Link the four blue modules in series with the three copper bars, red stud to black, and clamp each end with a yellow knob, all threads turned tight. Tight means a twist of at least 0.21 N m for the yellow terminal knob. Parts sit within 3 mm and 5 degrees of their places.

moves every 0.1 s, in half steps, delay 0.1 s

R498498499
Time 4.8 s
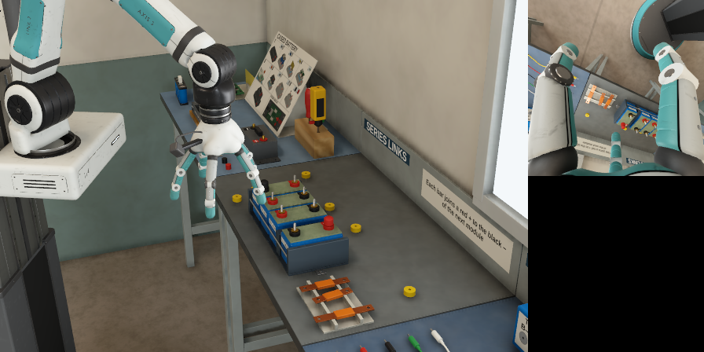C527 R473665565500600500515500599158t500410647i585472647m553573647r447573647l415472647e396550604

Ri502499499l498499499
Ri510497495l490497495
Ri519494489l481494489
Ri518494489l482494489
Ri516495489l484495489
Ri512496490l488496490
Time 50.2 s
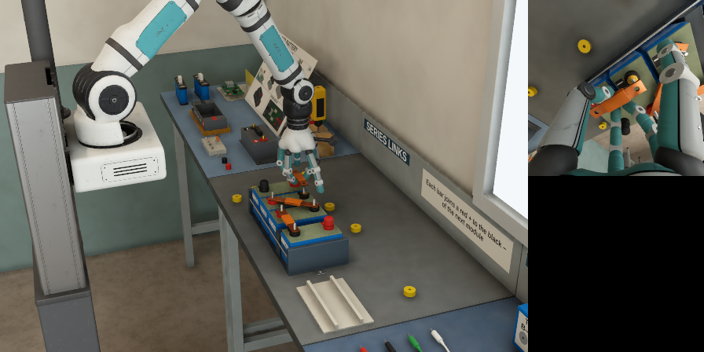C527 R516722691500600499405500469021t500481647i590471645m511515646r489515646l411471645e464576661

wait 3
R499500498
R498502499502498499500
R498506499
R499506498
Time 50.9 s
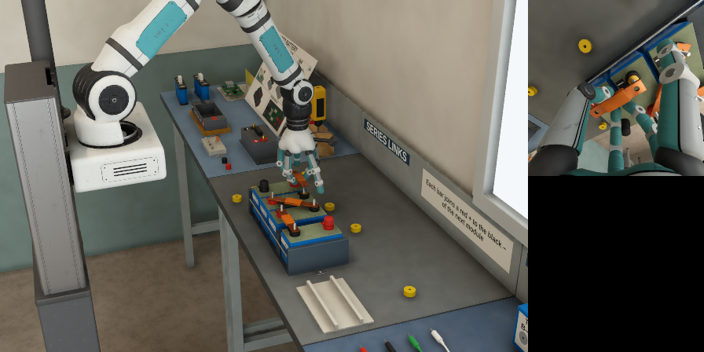C527 R515722691500600500405500468021t500481647i590471645m511515646r489514646l411471645e464577661

R501506498
R501506498m498489494r502490495
R499508498
R499508498
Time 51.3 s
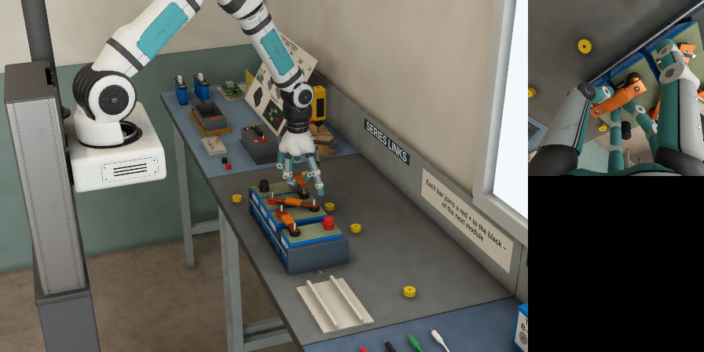C527 R516724692500600500405500468021t500481647i590471645m511514646r489514646l411471645e465578661

R499508498
R499508498
R499508498
R499506498
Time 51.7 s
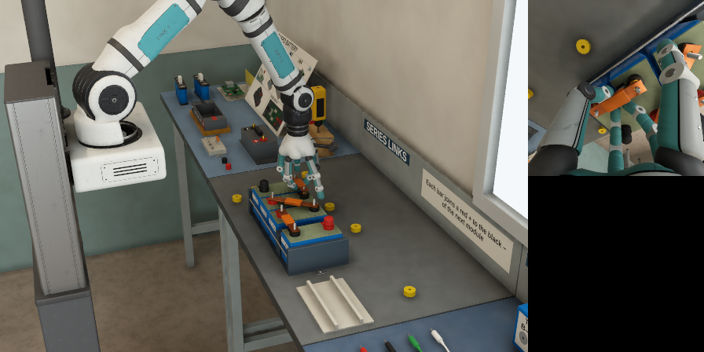C527 R516727691500600500405500468021t500481647i590471645m511514646r489514646l411471645e466579662

R499506498
R499508498
R499506498
hold
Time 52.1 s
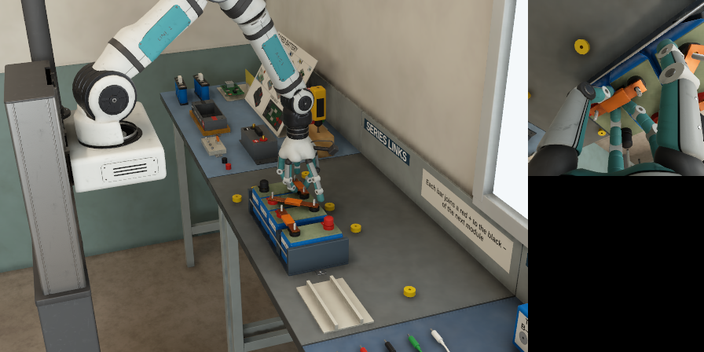C527 R516729691500600500405500468021t500481647i590471645m511514646r489514646l411471645e467581662

hold
R499500498t500508496m499495498r501495498
R499502498t500501500m499500500r501500500
Rt500499500m500501500r500501500
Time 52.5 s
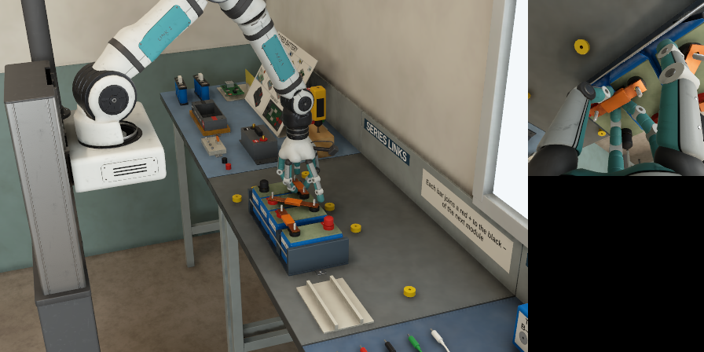C527 R516729692501600500405501468021t500480647i590471645m511515646r489515646l411471645e467581662

Rm501500500r499500500
Rt500499500m501500500r499500500
Rm502501500r498501500
Rt500496500m503503500r497503500
Rt500496499m504503499r496503499
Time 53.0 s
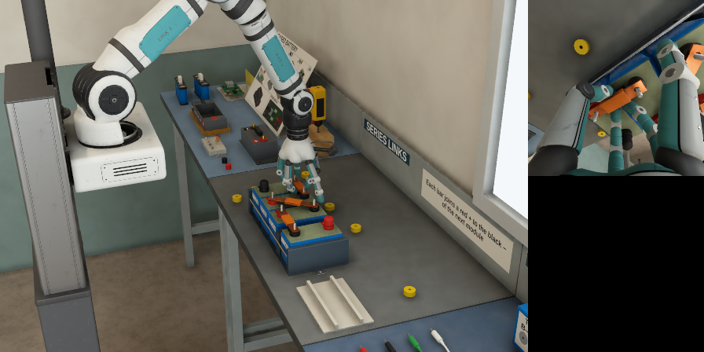C527 R516729691500600500405500468024t500479647i590471645m511516646r488516646l411471645e467581662

Rt500495499m502502499r498502499
hold
Rt500499500i511496494m500501501r500501501l489496494
R499496498t500501500i517495489l487496492
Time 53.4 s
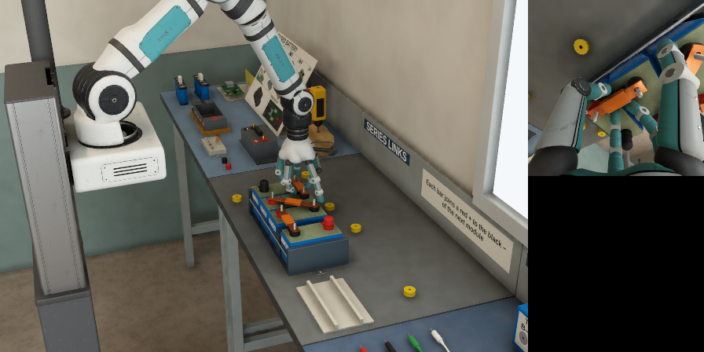C527 R516729691500600500405500468033t500474646i590471645m514518645r486518645l411471645e467581662

R499486498t500502500i517494488l484495489
R499472498i514496490l487496491
R499458498i509497493l489496491
R499444498
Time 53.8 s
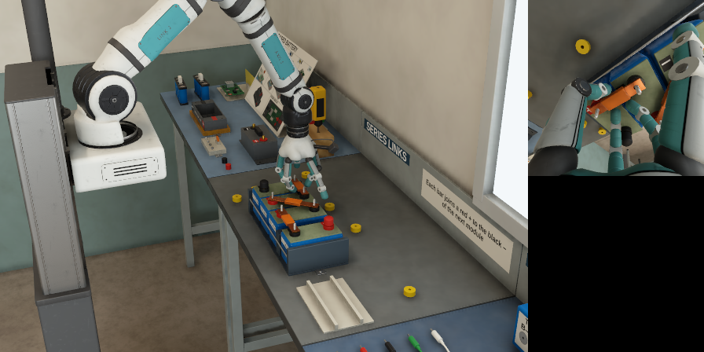C527 R516726692501600500405501468033t500475646i607465634m514519646r485519646l395466636e466579662

R499444498i502499498l497499497
R499458498
R499476498r500501500l498500498
Ri502499498l497499498
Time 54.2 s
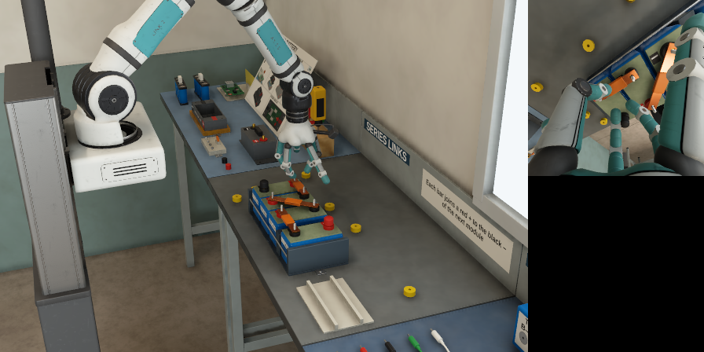C527 R515716692501600500405501468032t500475646i611464631m514519646r485519646l391464633e461573659

Ri503499497
Rl496499496
Rl497499497
Rt500497501i500501500m502503501r498502501l499500499
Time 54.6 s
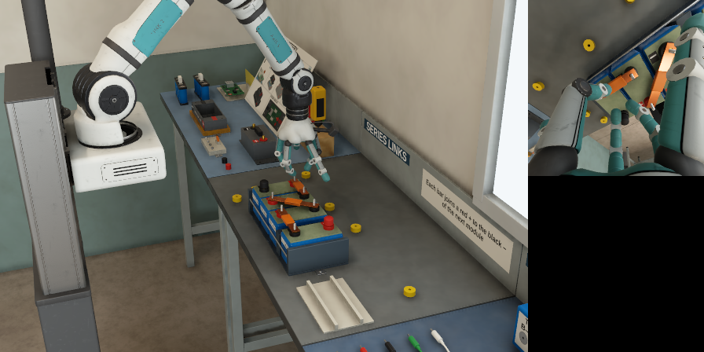C527 R516715692500600500405500468033t500475646i612463630m514519646r485520646l389464631e461572659

Rt500481506i494502505m511516506r489515506l506502506
Rt500458506i485505511m525535506r475534506l516505512
Rt500444500i479507513m533546500r467546500l523508515
Rt500455496i482506510m529540495r471540495l521507513
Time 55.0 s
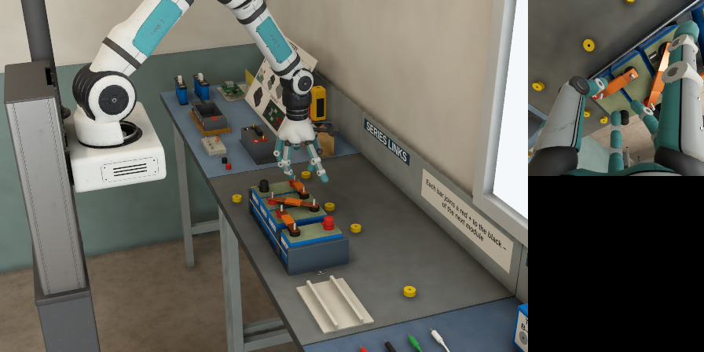C527 R516715692500600500405500468067t500457652i604466637m524533652r476533652l393465634e461572659

Rt500471494i490503504l514504507
Rt500487496i498501500
Ri502499497
hold
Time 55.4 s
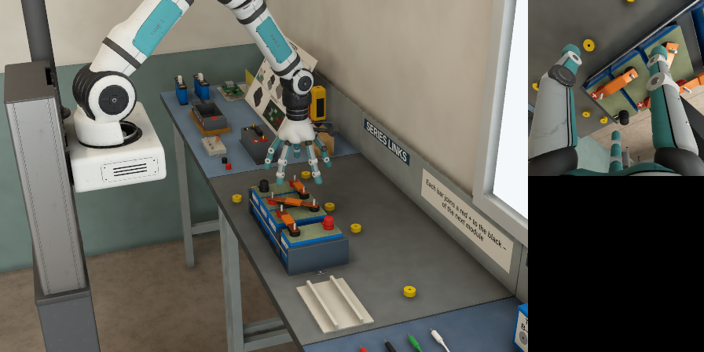C527 R516715692500600500405500468158t500410647i582474650m552572648r448572647l414472647e461572659

R500496500t500505500i500500497m498498500r502498500l503501500
R500490506t500509500i496501498m496495500r504495500l506502500
R499488518t500511500i492502499m494492500r506492500l509503500
R502488530t500511499i491503499m494492499r506492499l510504499
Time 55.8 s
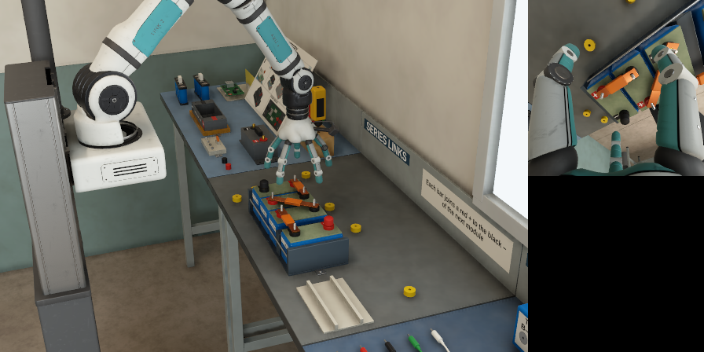C527 R516714692500600500405500468157t500414647i582473647m551570647r449570647l418473647e460572659

R505490541t500509499i490503499m494492499r506492499l510504499
R505492551t500507500i490503500m494492500r506492500l510503500
R505494557500502500500t500505500i490504500m494492500r506492500l510503500
R506496560t500505500i489504500m494491500r506491500l510503500
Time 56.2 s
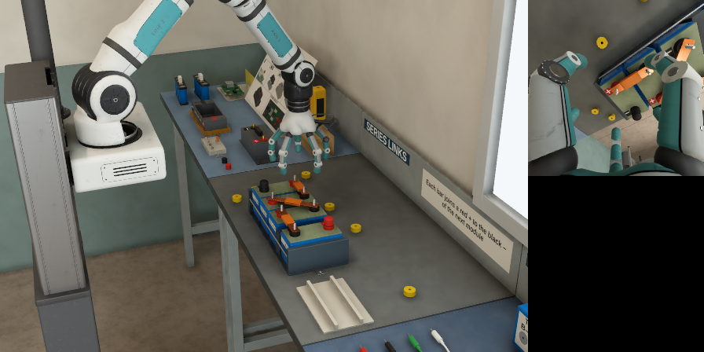C527 R517713701500600500405500468132t500426646i570477647m543560647r457560647l430477647e460574663

R506494560t500506500i489504500m494491500r506491500l511504500
R506496560t500507500i489503500m494491500r507491500l511504500
R506496560t500508500i489503500m493491500r507491500l511504500
R506498560502502501500t500509500i489504500m493491500r507491500l511504500
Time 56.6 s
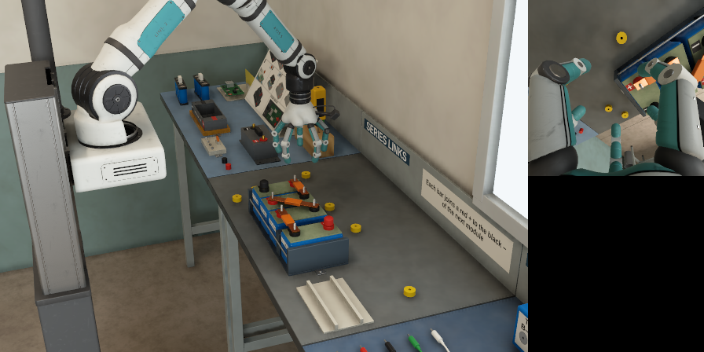C527 R518712715500600500405500469111t500433646i557481647m536550647r464550647l442481647e460579669

R506498560t500509500i489504500m493491500r507490500l511504500
R506500560t500509500i489504500m493490500r507490500l512504500
R506504560t500509500i488504500m493490500r507490500l512503500
R504508559t500510500i488504500m493490500r507490500l512503500
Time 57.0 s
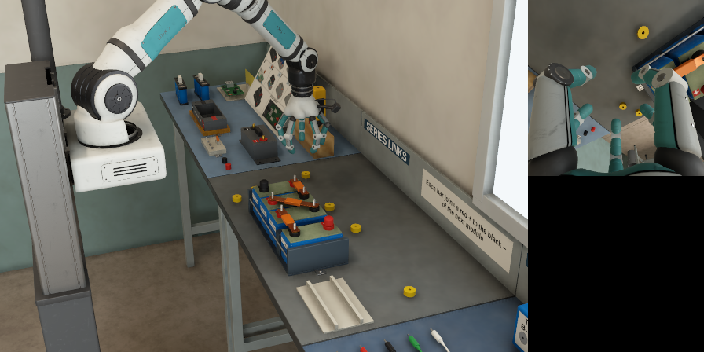C527 R520712728500600500405500470086t500444646i545486647m528539647r472539647l455486647e461585675

R505514557501502498500t500510500i488504500m493490500r507490500l511503500
R506520555t500511500i489504500m493490500r507490500l511504500
R505526551t500511500i495502500m493491500r507491500l505502500
R505534549t500511500i494502500m496495500r504495500l505502500
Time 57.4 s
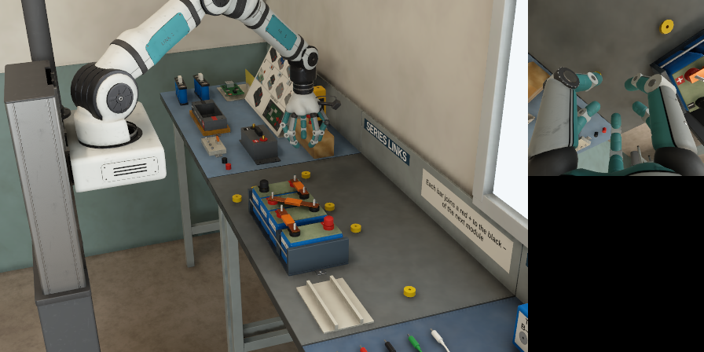C527 R522716742500600500404500471059t500456647i531490647m520528647r480528647l468489647e462594682

R505540543502502501500t500511500m497496500r503496500l504501500
R503548534t500509500i499500499m499498499r501498499l502501499
R501552527t500503498i493502497m496494497r504494497l507502497
R501554519t500501500i499500500m500499500r500499500l502501500
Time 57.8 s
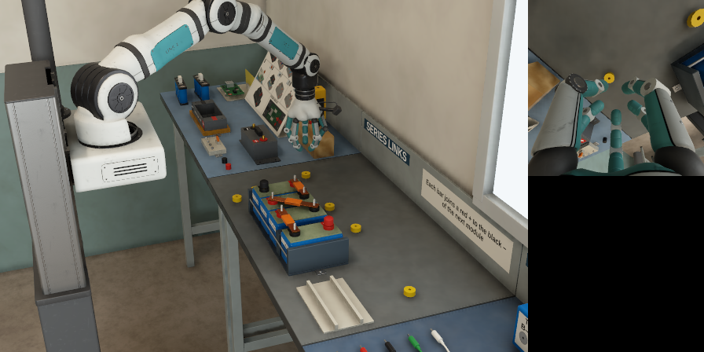C527 R523725751500600500404500472041t500469647i526492647m516522647r484522647l473491647e464607688

R501550513t500503500
R500544506t500503500i498500499m498498499r502498499l502501499
R499534502501502498500t500508497i490503495m493491495r507491495l510503495
R500524500t500501500i501500500m501501500r499501500l499500500
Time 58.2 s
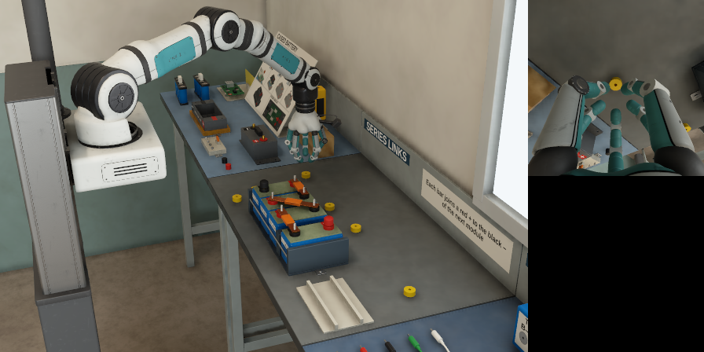C527 R523736755500600500404500472036t500472646i525492646m515520646r485520646l476492646e465618691

R499514498t500501500i499501500m500499500r500500499l501500500
R499510498t500498502i506498503m504506503r495506503l494498503
R499506498
R499502498
